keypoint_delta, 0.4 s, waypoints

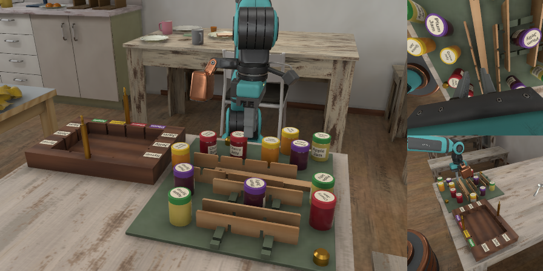R 103 344 781, 0 100 0, -29 0 -96, 26. Camera 467, 0 42 91, 100 1 0

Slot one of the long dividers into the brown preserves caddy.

R497579503
